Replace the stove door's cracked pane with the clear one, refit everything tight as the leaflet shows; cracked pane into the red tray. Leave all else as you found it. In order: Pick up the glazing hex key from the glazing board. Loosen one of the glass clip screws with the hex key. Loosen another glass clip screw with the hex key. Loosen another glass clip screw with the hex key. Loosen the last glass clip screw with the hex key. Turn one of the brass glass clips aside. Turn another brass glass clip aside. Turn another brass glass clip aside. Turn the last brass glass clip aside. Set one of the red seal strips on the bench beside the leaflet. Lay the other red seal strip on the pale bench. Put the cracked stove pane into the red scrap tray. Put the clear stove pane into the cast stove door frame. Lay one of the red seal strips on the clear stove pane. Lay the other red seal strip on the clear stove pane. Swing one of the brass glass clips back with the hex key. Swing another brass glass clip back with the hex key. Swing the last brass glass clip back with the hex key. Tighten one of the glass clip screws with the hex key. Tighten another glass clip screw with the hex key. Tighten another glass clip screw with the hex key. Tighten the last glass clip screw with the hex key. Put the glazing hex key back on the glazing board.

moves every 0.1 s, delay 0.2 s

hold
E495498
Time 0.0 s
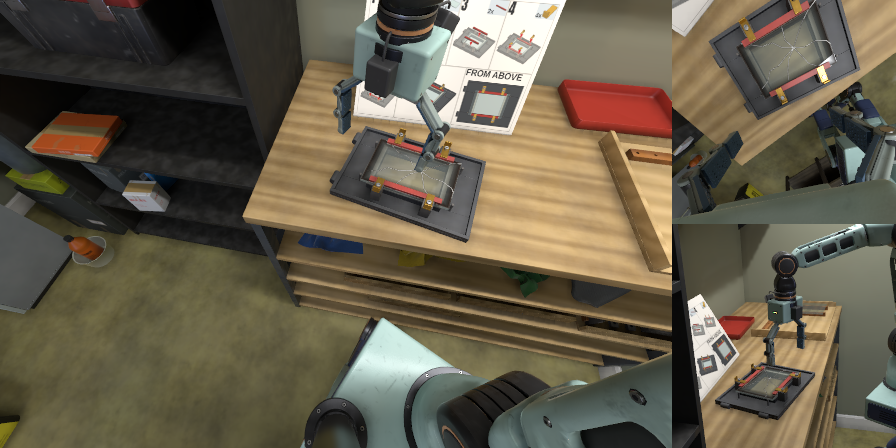C559 R518584339500600500581500441138e537497255 E536560

E484494
E477491
E480492
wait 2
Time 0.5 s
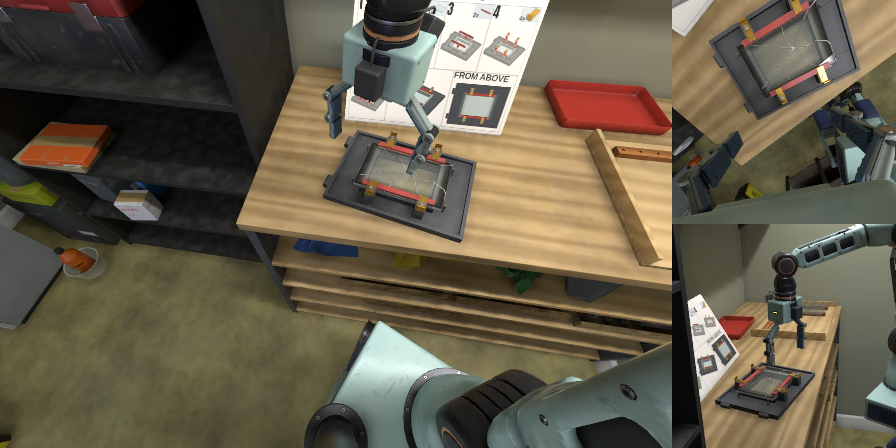C558 R512585340500600501584500447138e536497257 E532559

hold
hold
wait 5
Re504500501
hold
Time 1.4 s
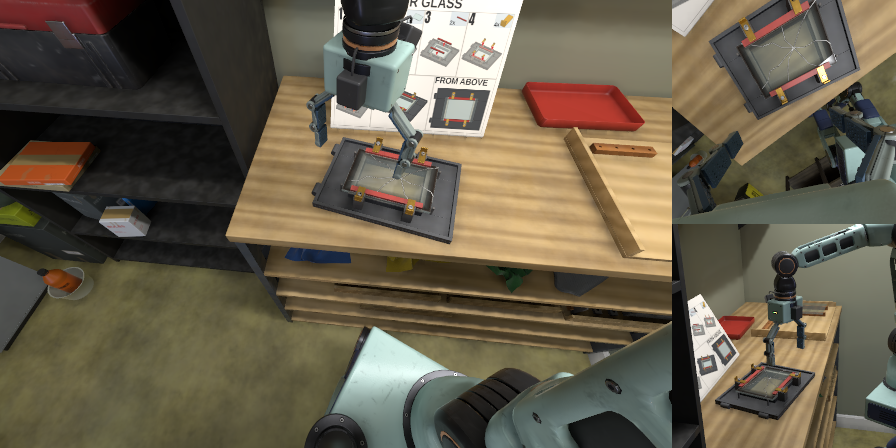C557 R509585340500600501586500449138e535497257 E530558

hold
hold
hold
hold
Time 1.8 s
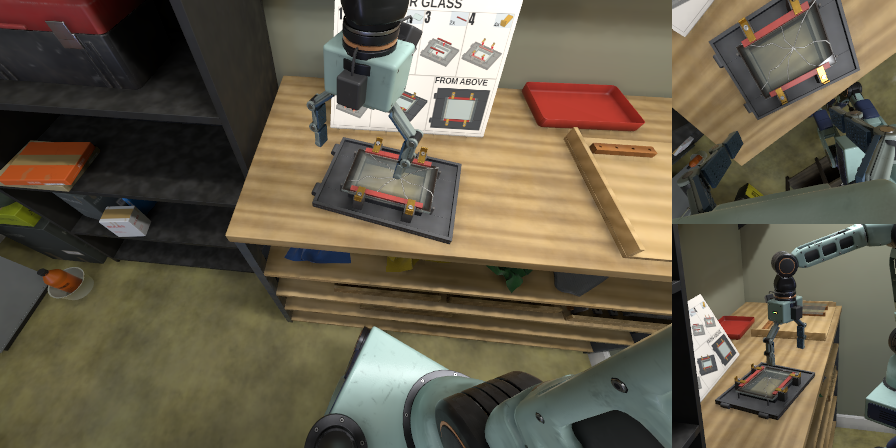C557 R509585340500600501586500449138e536497258 E530558

hold
B500498501
B501495502
B502493503
B502491503
B503489504
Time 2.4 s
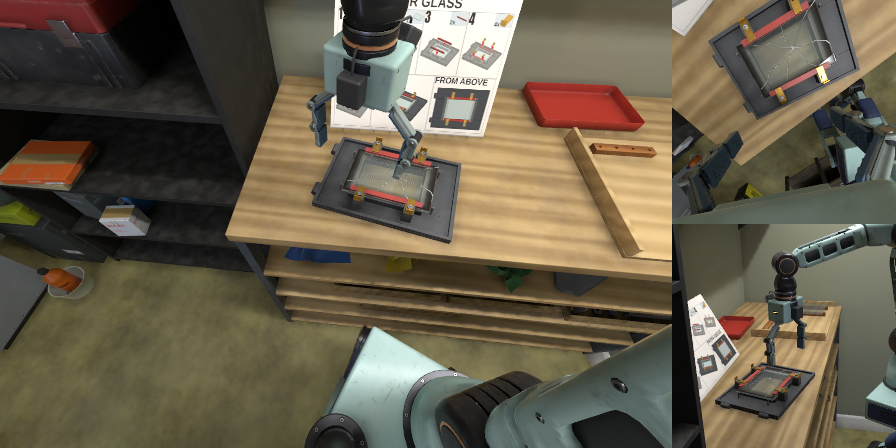C557 R509585340500600501586500449138e537497258 E530558

B503487505
B504485506
B504482507
B505480508
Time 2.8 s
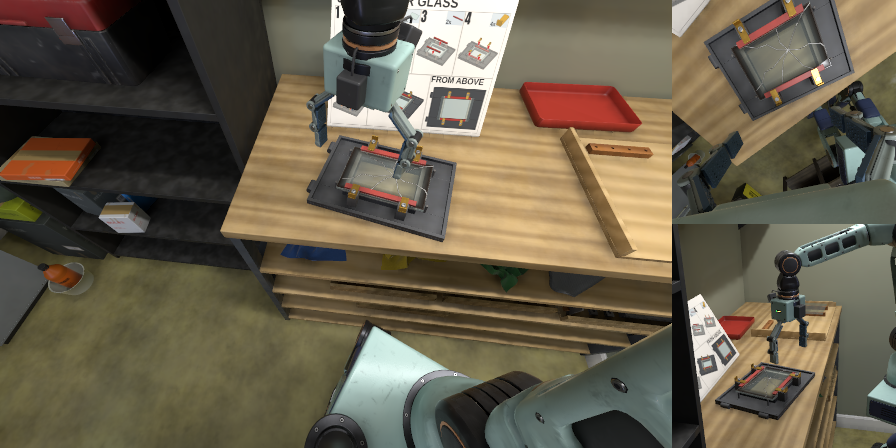C557 R509585340500600501586500449138e537497257 E530558

B505479508
B505477509
B506475510
B507473510
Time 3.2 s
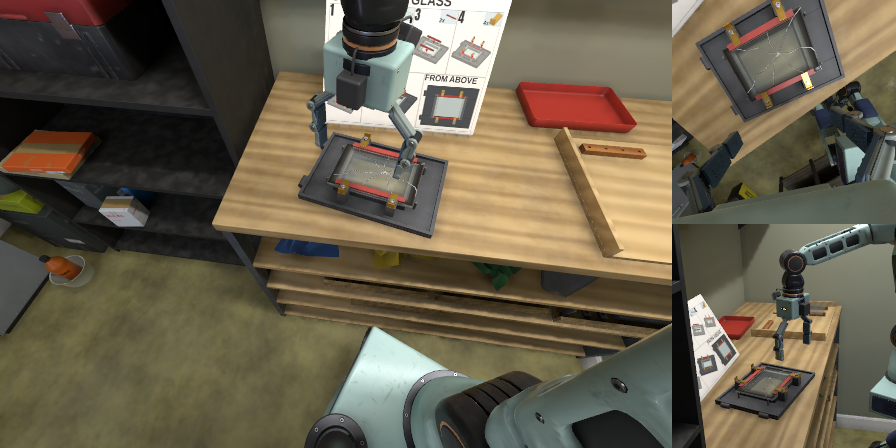C557 R509585340500600501586500449138e538497257 E530558

B507472511
B507470512
B507469512
B508467513
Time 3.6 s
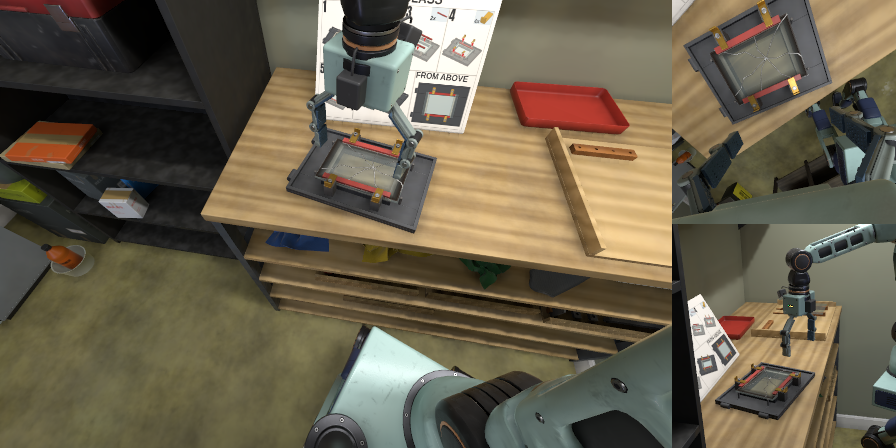C557 R509585340500600501586500449138e538497257 E530558

B508466513
B509464514
B509463514
B509463515
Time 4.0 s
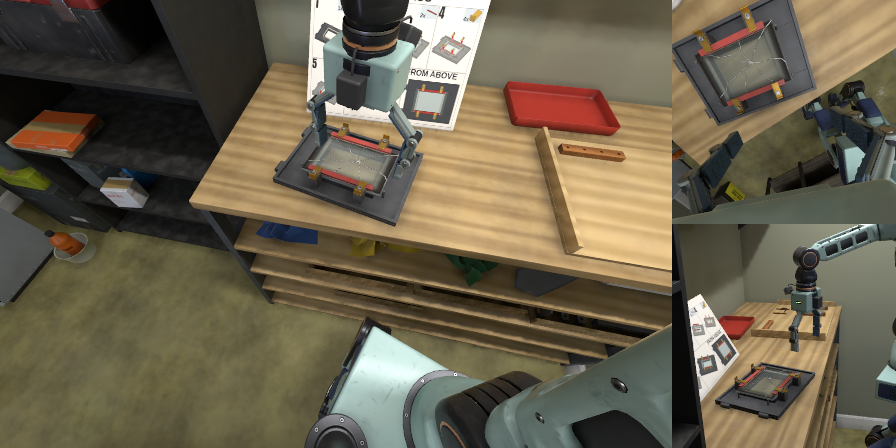C557 R509585340500600501586500449138e538497257 E530558

B509462515
B510461515
B510460515
B510461516
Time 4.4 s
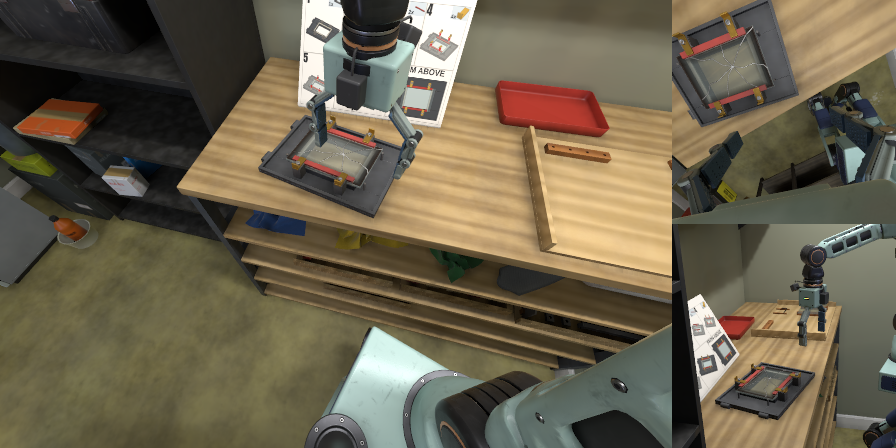C557 R509585340500600501586500449138e539497257 E530558

B510460516
B510460516
B509460515
B509460515
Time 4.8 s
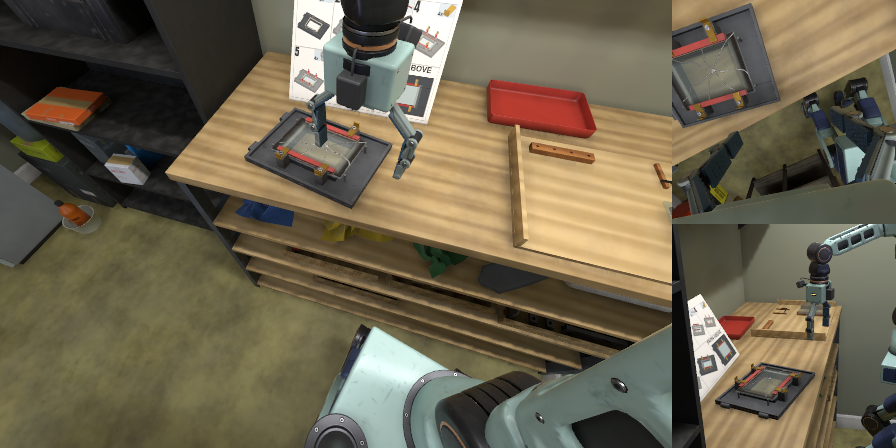C557 R509585340500600501586500449138e538497257 E530558

B510460516
B510460516
B510460516
B510461515
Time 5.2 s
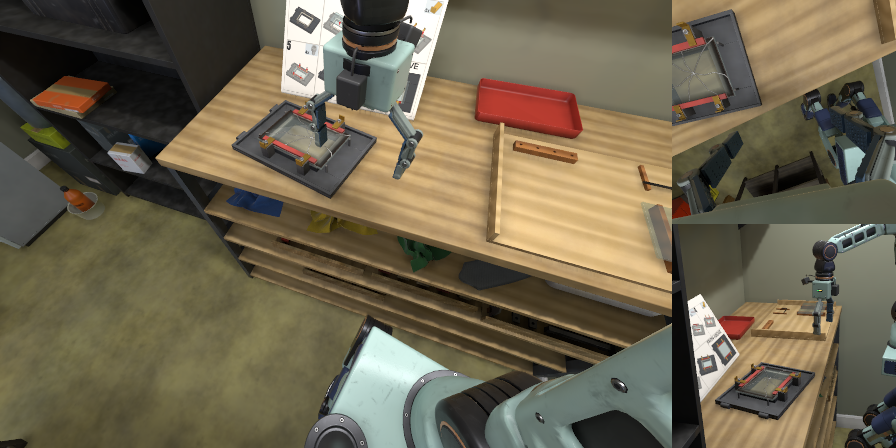C557 R509585340500600501586500449138e538497257 E530558

B510461515
B509462515
B509463514
B509464514
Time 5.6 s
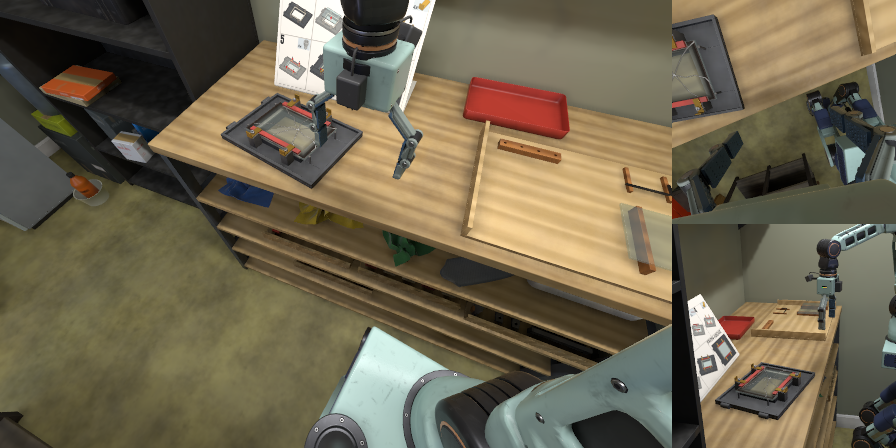C557 R509585340500600501586500449138e538497257 E530558

B508465514
B508467513
B508468512
B507469512
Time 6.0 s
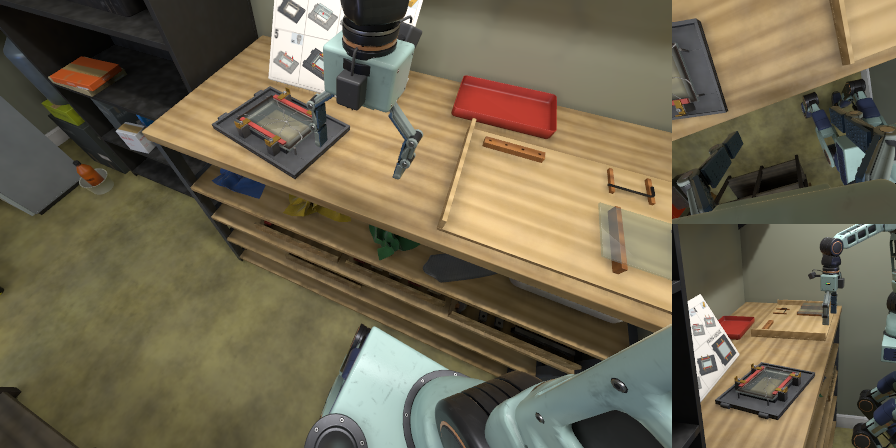C557 R509585340500600501586500449138e538497257 E530558

B507471512
B507472511
B507473510
B506475510
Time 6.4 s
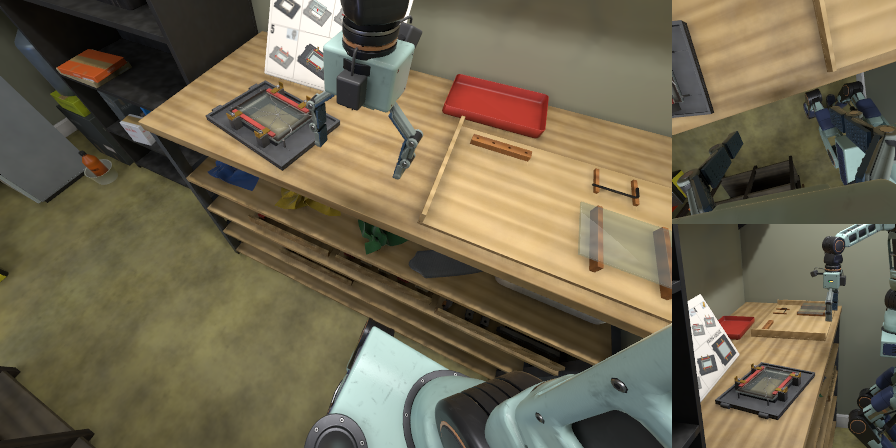C557 R509585340500600501586500449138e538497257 E530558

B505477509
B505479508
B504481507
B504483507
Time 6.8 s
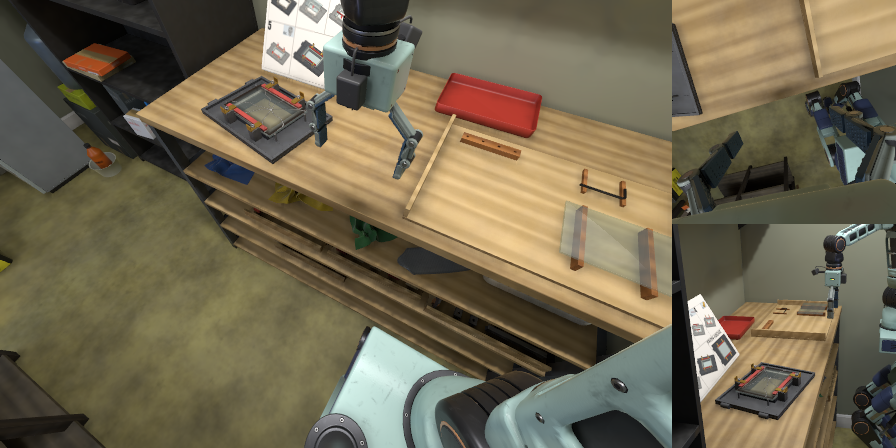C557 R509585340500600501586500449138e537497257 E530558

B504485506
B503487505
B502489504
B502491504
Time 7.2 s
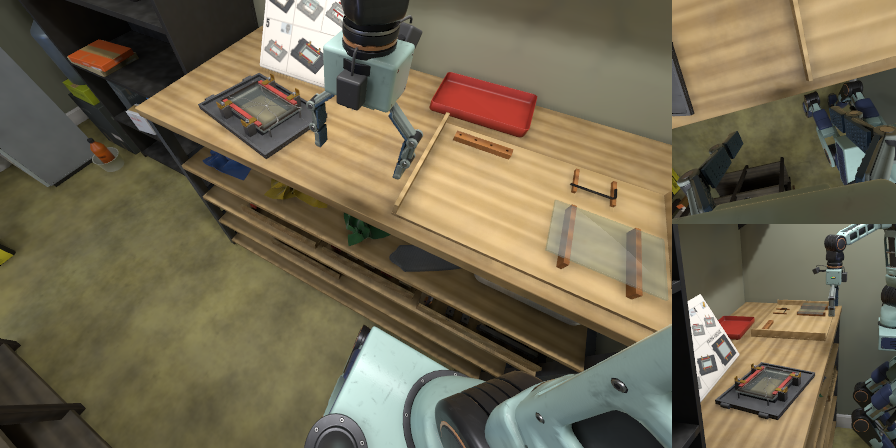C557 R509585340500600501586500449138e537497257 E530558

B502494503
B501496502
hold
hold
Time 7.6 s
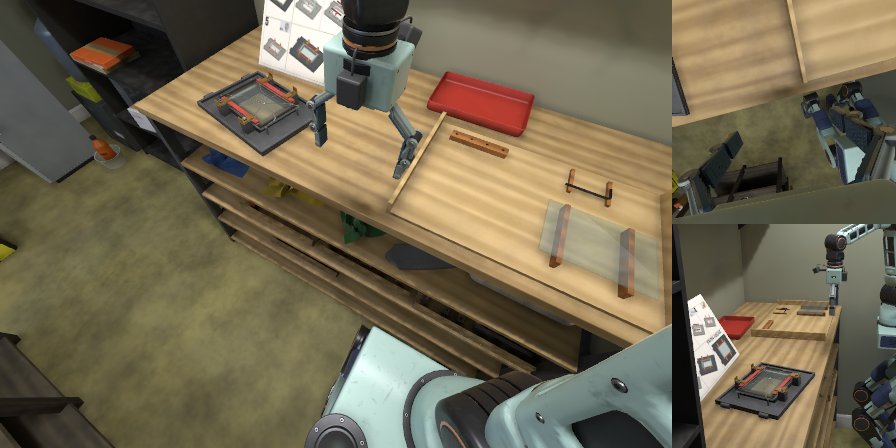C557 R509585340500600501586500449138e536497258 E530558

hold
R527504502501509502460
R554508503502518505460
R567509502502521506460
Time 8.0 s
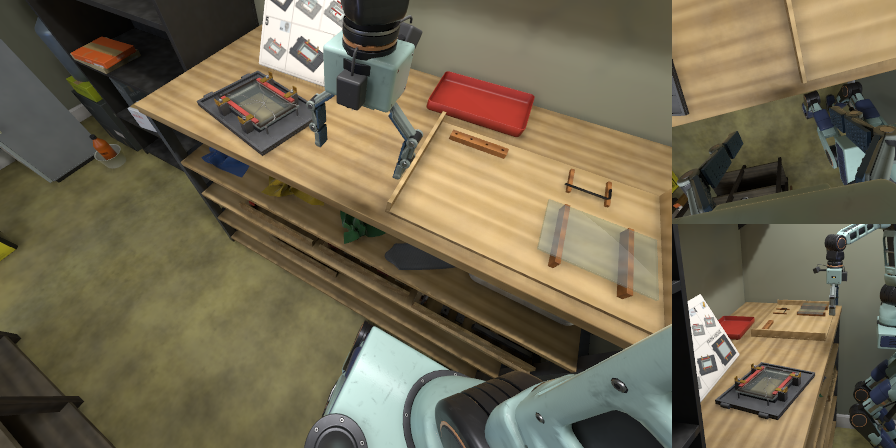C557 R510585340500600501585501448138e538497256 E530558

R566509503502521506460
R564509503501521505460
R565509503501521505460
R565509504501521506460
